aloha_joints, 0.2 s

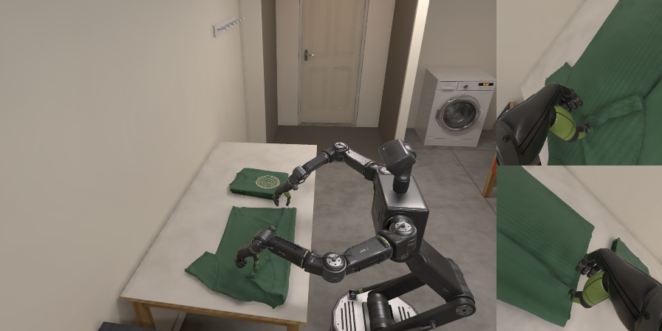R joints 98 52 -104 99 -115 61 -123, 563 -244 61, -4 0 -100, 100 -1 -4, 40, tips 15 19 124, 21 75 126, 4 75 125, -13 75 122, -28 77 109. L joints 83 35 -77 60 80 -62 1, 665 236 62, -7 3 -100, -92 39 7, 40, tips 15 -19 124, 21 -75 125, 4 -75 125, -12 -75 122, -27 -77 109. Torso joints 316. Base. Camera 401 1320 1201, 19 -85 -49, -98 -18 -6
[1.448, 0.608, -1.344, 1.041, 1.396, -1.079, 0.010, 0.42, 0.015, -0.019, 0.124, 0.021, -0.075, 0.125, 0.004, -0.075, 0.125, -0.012, -0.075, 0.122, -0.027, -0.077, 0.109, 1.717, 0.901, -1.807, 1.732, -2.001, 1.057, -2.152, 0.42, 0.015, 0.019, 0.124, 0.021, 0.075, 0.126, 0.004, 0.075, 0.125, -0.013, 0.075, 0.122, -0.028, 0.077, 0.109, 0.316, 0.000, 0.000, 0.000]

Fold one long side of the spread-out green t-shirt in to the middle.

[1.456, 0.635, -1.329, 1.100, 1.395, -1.079, 0.024, 0.48, 0.015, -0.016, 0.124, 0.021, -0.077, 0.125, 0.004, -0.077, 0.125, -0.012, -0.077, 0.122, -0.027, -0.079, 0.109, 1.737, 0.897, -1.792, 1.719, -1.985, 1.067, -2.171, 0.48, 0.015, 0.016, 0.124, 0.021, 0.077, 0.126, 0.004, 0.077, 0.125, -0.013, 0.077, 0.122, -0.028, 0.080, 0.109, 0.316, 0.000, 0.000, 0.000]
